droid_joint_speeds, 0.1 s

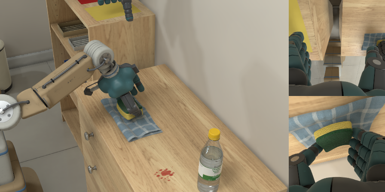R joints 13 41 102 45 -82 -67, 567 -396 74, 47 12 -88, 13 97 20, 69, tips 0 -51 180, 43 45 183, 14 45 183, -14 45 183, -43 45 183. L joints 91 -6 27 17 -109 121, 657 -67 288, 1 0 -100, 1 -100 0, 156, tips 0 97 180, 43 -93 183, 14 -93 183, -14 -93 183, -43 -93 183. Torso joints 585. Camera 92 -1513 940, 35 74 -57, 91 -42 0

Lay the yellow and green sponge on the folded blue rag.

[-0.02, -0.14, -0.08, -0.17, 0.04, -0.06, 0.58, 0.000, 0.000, 0.000, 0.000, 0.000, 0.000, 0.000, 0.000, 0.000, 0.000, 0.000, 0.000, 0.000, 0.000, 0.000, 0.00, 0.00, 0.00, 0.00, 0.00, 0.00, 0.00, 0.000, 0.000, 0.000, 0.000, 0.000, 0.000, 0.000, 0.000, 0.000, 0.000, 0.000, 0.000, 0.000, 0.000, 0.000, 0.000]
